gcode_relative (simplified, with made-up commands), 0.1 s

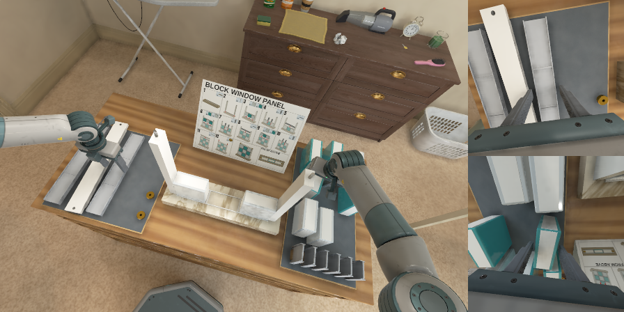R 840 -103 109, 25 3 -97, -13 99 0, 66. L 443 564 56, 0 0 -100, 34 -94 0, 69. Base. Camera 339 33 878, 45 20 -87, 56 -82 10

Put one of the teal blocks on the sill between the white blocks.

G4 P0
